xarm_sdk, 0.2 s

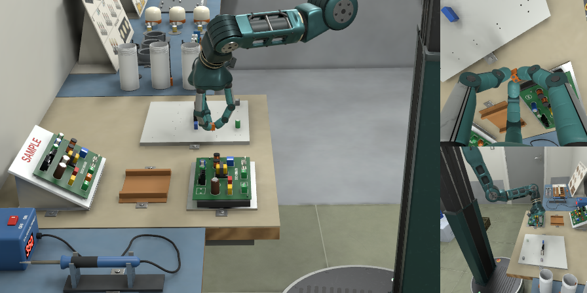R 401 126 67, 1 -1 -100, -61 79 -1, 11, tips 0 -13 152, 13 7 152, -12 7 152. Base. Camera 115 1656 749, 15 -89 -43, -99 -16 -2
arm.set_servo_cartesian([400.8, 126.4, 66.7, -179.4, 0.3, -142.4])
arm.set_gripper_position(64)
arm.move_thumb(0.0, -13.1, 151.9)
arm.move_index(12.7, 7.3, 152.1)
arm.move_middle(-12.0, 6.9, 151.7)
base.move(0.0, 0.0, 0.0)

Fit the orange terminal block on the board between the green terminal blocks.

arm.set_servo_cartesian([370.2, 184.9, 66.2, -180.1, 0.1, -142.7])
arm.set_gripper_position(0)
arm.move_thumb(0.0, -3.0, 146.5)
arm.move_index(-0.8, -0.4, 143.9)
arm.move_middle(0.8, -0.4, 144.3)
